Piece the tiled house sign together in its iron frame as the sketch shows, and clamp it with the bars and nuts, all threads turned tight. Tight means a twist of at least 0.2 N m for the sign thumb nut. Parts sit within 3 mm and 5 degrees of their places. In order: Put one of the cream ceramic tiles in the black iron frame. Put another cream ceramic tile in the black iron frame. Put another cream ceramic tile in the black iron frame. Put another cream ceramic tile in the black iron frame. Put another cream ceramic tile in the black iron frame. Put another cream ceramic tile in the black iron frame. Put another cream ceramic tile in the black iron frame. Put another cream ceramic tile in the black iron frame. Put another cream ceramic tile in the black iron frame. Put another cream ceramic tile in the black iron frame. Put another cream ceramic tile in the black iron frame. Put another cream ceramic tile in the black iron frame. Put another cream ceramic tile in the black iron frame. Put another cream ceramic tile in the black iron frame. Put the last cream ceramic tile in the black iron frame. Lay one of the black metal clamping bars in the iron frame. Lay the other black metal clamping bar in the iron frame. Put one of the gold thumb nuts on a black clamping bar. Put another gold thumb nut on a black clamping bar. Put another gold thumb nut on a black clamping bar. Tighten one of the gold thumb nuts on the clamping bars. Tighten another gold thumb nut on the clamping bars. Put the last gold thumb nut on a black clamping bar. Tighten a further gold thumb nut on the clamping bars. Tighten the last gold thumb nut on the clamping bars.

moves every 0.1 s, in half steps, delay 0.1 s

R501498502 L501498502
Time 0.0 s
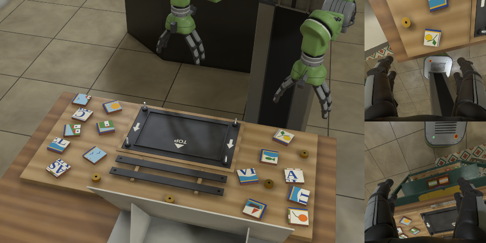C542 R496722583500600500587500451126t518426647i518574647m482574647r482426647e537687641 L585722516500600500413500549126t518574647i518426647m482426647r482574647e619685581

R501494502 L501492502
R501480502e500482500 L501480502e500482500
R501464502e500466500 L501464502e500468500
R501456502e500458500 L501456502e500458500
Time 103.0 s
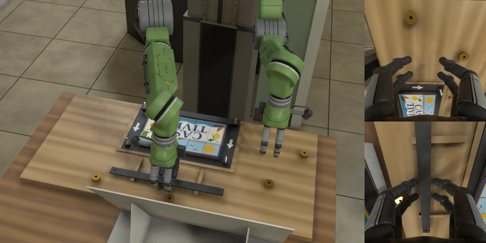C542 R486744462500600500525500597027t518479647i518522646m482522647r482479647e479663537 L560733486500600500475500403055t519536647i518464647m482464647r482536647e563691562

Rt500504500i500495500m500496500r500504500
Rt500506498i500493498m500493498r500508497
Rt500511495i500485494m500485494r500516493
Rt500515493i500480491m500479491r500522490
R500494503t500514494r500520491
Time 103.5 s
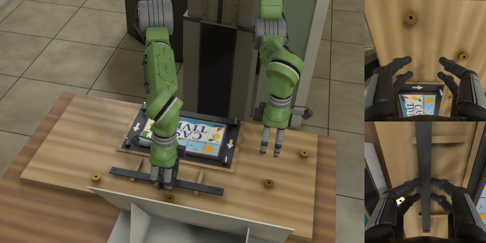C542 R486745462500600500525500597019t518483646i518518646m482518646r482483646e479663537 L560733486500600500475500403055t519536647i518464647m482464647r482536647e563691562

R500480503
R500464503
R499456506
R500454507
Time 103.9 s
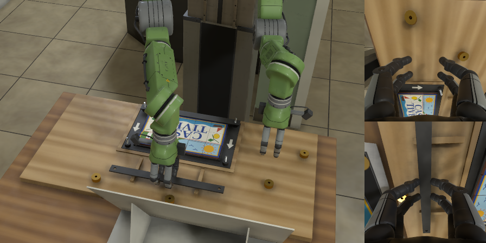C542 R486740462500600499525501597019t518483646i518518646m482518646r482483646e478664539 L560733486500600500475500403055t519536647i518464647m482464647r482536647e563691562

R502464520
R507476539
R514484569
R520484588
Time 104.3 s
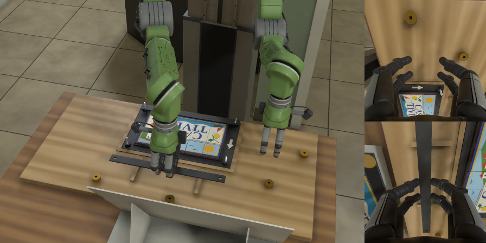C542 R487734467500600499525501597019t519483646i518517646m482517646r482483646e479671547 L560733486500600500475500403055t519536647i518464647m482464647r482536647e563691562

R522498602
R521512597
R514516569
R508512536
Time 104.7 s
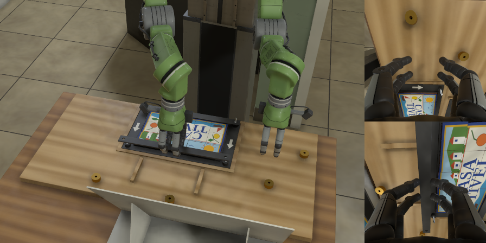C542 R492734487500600498525502597019t518483646i518518646m482518646r482483646e479682564 L560733487500600500475500403055t519536647i518464647m482464647r482536647e563690562

R502510513
R501510504
R498502501502500499500
R500498503
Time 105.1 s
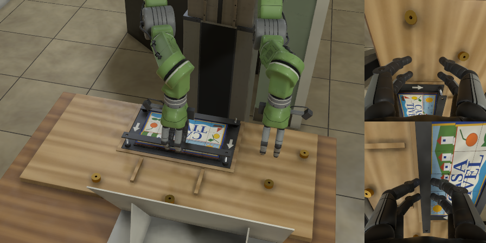C542 R492737489500600500525501597019t518483646i518517646m482518646r482483646e479683565 L560734486500600500475500403055t519536647i518464647m482464647r482536647e563691561

hold
hold
hold
hold
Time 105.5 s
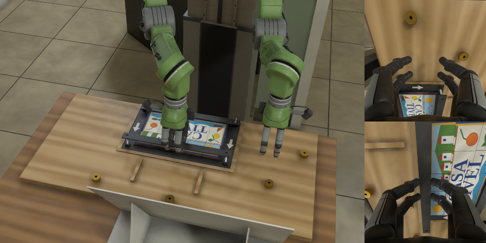C542 R492737489500600500525500597019t518483646i518517646m482518646r482483646e479683565 L560733487500600500475499403055t519536647i518464647m482464647r482536647e563691562

hold
hold
R500498503
hold
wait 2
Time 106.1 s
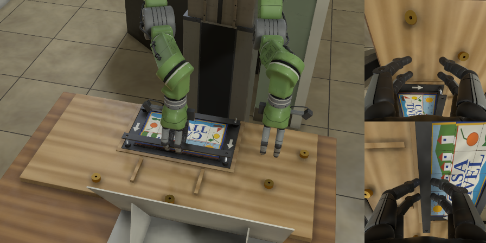C542 R493737489500600500525500597019t518483646i518517646m482518646r482483646e479683565 L560733486500600500475500403055t519536647i518464647m482464647r482536647e563691562

R500500503
R501502502
R501504502t500513495i500480491m500480491r500519493
R500506503
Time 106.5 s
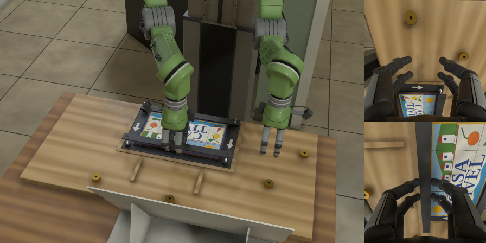C542 R493738489500600500525500597019t518483646i518517646m482517646r482483646e479683565 L560733486500600500475500403055t519536647i518464647m482464647r482536647e563691562

R498510504
R498512504
R498520504
R498526504
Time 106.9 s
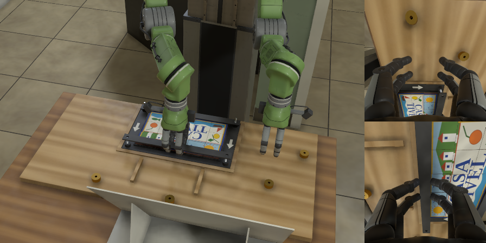C542 R493739489500600499525501597018t519483646i518517645m482517645r482483646e479683565 L560733487500600499475499403055t519536647i518464647m482464647r482536647e563690562

R498526504
R498506497t500507498i500491498m500491498r500510496
Rt500491504i500511506m500510505r500490504
Rt500489505m500510505
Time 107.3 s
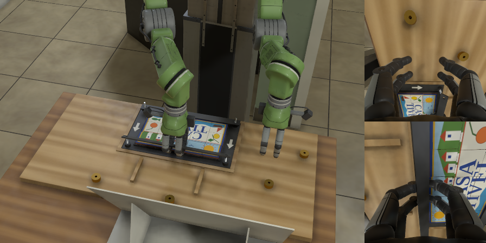C542 R493743489500600500525500597000t518492644i518505642m482506643r482493643e479684565 L560734486500600500475500403055t519536647i518464647m482464647r482536647e563691561

Rt500488504
Rt500495502i500506502m500506502
Rt500501500i500506502m500505502r500499501
R498498501t500502499i500507502m500507502r500499500
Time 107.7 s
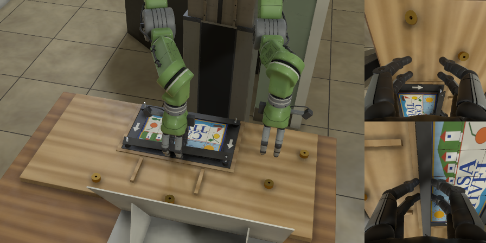C542 R493742489500600500525500597015t519481648i518513645m482513645r482483647e479684565 L560733486500600500475499403055t519536647i518464647m482464647r482536647e563691562

Rt500496499i500514502m500513502r500493500
Rt500494499i500516501m500515501
R499500506i500515501m500513501
Rm500509500
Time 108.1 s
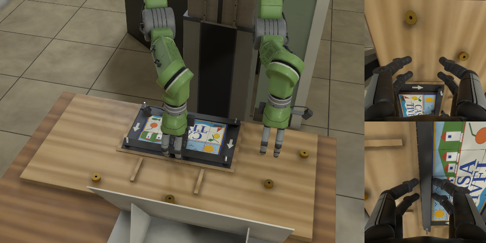C542 R493742489500600500525500597032t519477646i518526647m482526647r482477647e479684565 L560733486500600500475500403055t519536647i518464647m482464647r482536647e563691562

R500500503i500506500
Ri500503500m500503500
Ri500501500m500500501
Ri500499500m500498500
R500488503i500498500m500497500
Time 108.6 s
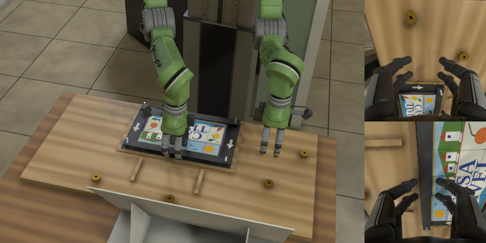C542 R493742489500600500525500597037t519477646i518530647m482530647r482476647e479684565 L560733486500600500475500403055t519536647i518464647m482464647r482536647e563691562

R500474503i500495500m500496500
R500474503i500495500m500495500
R500486503i500495500
hold
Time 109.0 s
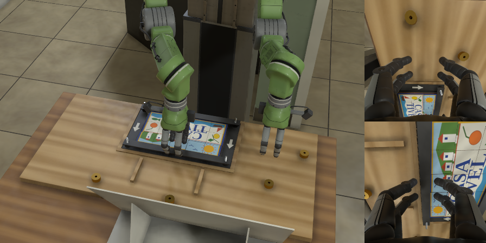C542 R493738489500600500525500597032t519477646i518525647m482525647r482476647e479683565 L560733486500600500475500403055t519536647i518464647m482464647r482536647e563691562

R498498501
Rm500498500r500502500 Lt500498500i500501500m500501500r500499500
R483494507500496500500t500504500i500495500m500494500r500506500 L485494496t500493500i500507500m500507500r500493500
R463488514500490500500 L467490484t500487500i500512500m500512500r500488500
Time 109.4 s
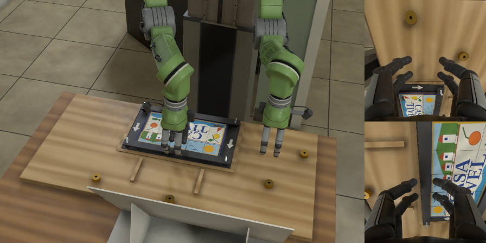C542 R491738489500600500524500597030t519477646i518523647m482523647r482478647e479683565 L559733486500600500475500403052t519534647i518465647m482466647r482535647e563690561

R434480521500486500500t500504500i500495500m500494500r500506500 L442484470t500487500i500512500m500512500r500488500
R407474528500484500500i500499500m500499500r500501500 L420480458t500487500i500513500m500513500r500487500
R389472533500484500500t500504499i500493498m500493498r500507498 L401478449t500494500i500506500m500506500r500494500
R379472536500482500500t500502500i500498500m500499500r500501500 L392482443500500500500t500496500i500506500m500506500r500494500
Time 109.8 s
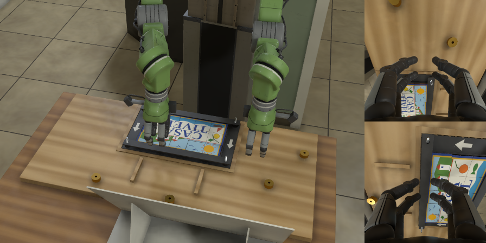C542 R474733494500600499513501599021t519482646i518518646m482517647r482483647e472683571 L544730477500600500475500403023t519518647i518479647m482480647r482521647e559688550

R375476538501482502500t500504499i500493498m500492498r500508498 L390488440t500497499i500504499m500503499r500496499
R374480539501482502500t500499501i500502501m500501501r500498501 L390494440t500493498i500509497m500509497r500491497
R375486538501482502500t500500501i500501501 L391504442t500499500i500502500m500502500r500498500
R375492538501482502500 L390512440
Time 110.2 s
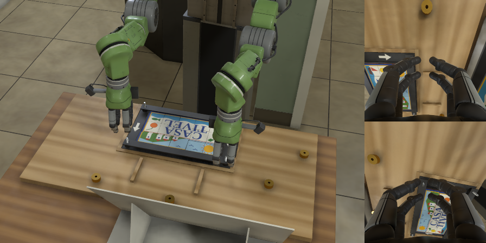C542 R448728502501600499500501600016t519483646i518515646m482514646r482485646e464682576 L520729464501600501475501403012t519513646i518486645m482486645r482515645e548683534

R375500538501482502500m500502500 L392520439r500502501
R375506538501482502500 L392526439
R375512538501482502500 L402530447t500501500
R375514538501482502500 L416528454
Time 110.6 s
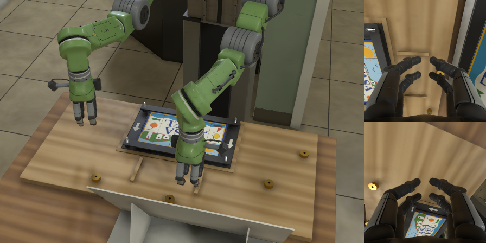C542 R421730509501600500486501599017t519483647i518516647m482516646r482484647e455680578 L498735452501600501475502403016t519516647i518484647m482484647r482517646e534673519

R389516536501484502500 L440520466
R407516531500484503500 L463512479
R434512524500486503500 L487506492
R460504516500490503500
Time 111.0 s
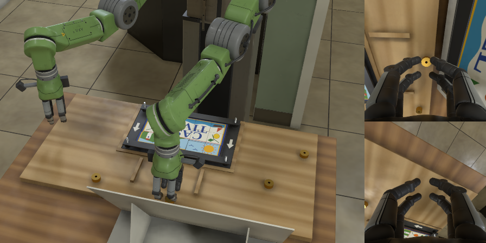C542 R401734516501600500475500597017t519483647i518516647m482516646r482484647e447679577 L488738446501600501475501403017t519517647i518484647m482484647r482517646e527664512

R483500507 L504498502
hold
hold
hold
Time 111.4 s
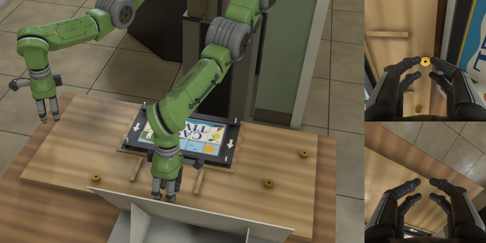C542 R398734516500600500473500596017t519483647i518516647m482516646r482484647e446679577 L488738446500600500475500403017t519517647i518484647m482484647r482517646e527664513

hold
L505498504
R506496501 L508498504
hold
hold
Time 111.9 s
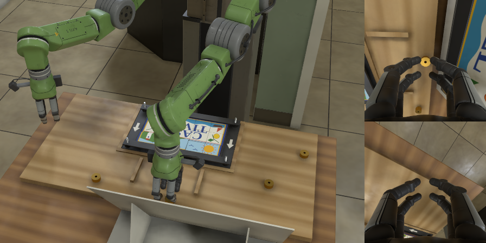C542 R398734516500600500473500596017t519483647i518516647m482516646r482484647e446679577 L488738446500600500475500403017t519517647i518484647m482484647r482517646e528665513

L504498502
hold
L504500502
L506516501
L506530501
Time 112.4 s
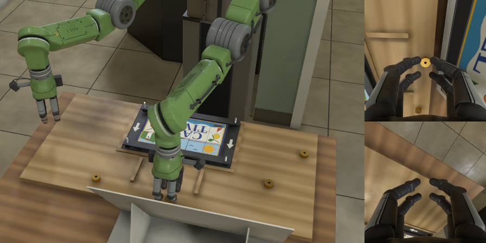C542 R398734516500600500473500596017t519483647i518516647m482516646r482484647e446679577 L489739446500600500475500403017t519517647i518484647m482484647r482517646e528664512

L506530501
L504520502
L502510503
hold
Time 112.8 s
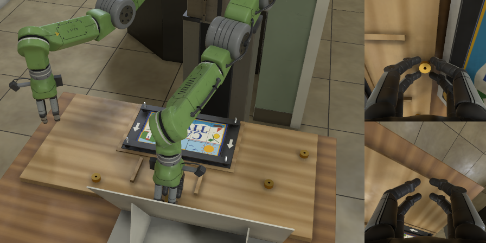C542 R399734516500600500473500596017t519483647i518516647m482516646r482484647e446679577 L489745446500600500475500403017t519517647i518484647m482484647r482517646e527663511

hold
hold
Lt500497500i500503500m500503500r500498500
Lt500494500i500505500m500505500r500496500
Li500506500m500505500r500496500
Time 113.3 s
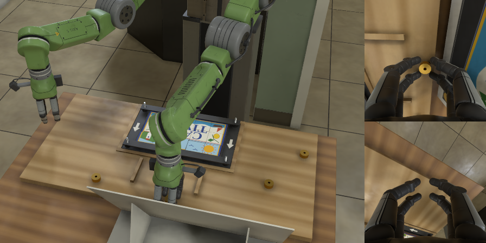C542 R399734516500600500473500596017t519483647i518516647m482516646r482484647e446679577 L489745446500600500475500403015t519515647i518485647m482485647r482516646e527663511

Lt500494500i500506500m500505500r500496500
Lt500495500i500506500m500505500r500496500
Lt500495500i500506500m500505500r500496500
Lt500495500i500506500m500506500r500495501
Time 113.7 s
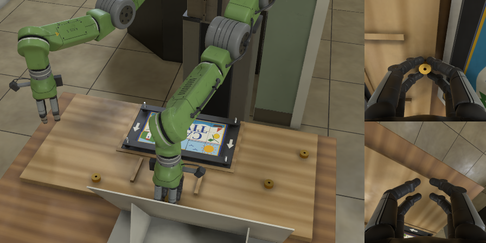C542 R399734516500600500473500596017t519483647i518516647m482516646r482484647e446679577 L489745446500600500475500403001t519508647i518491647m482491647r482511646e527663511

hold
L504496502i500503499r500495500
L504494502t500495498i500507497m500505498r500495498
L504490502t500494497i500509496m500508496r500493496
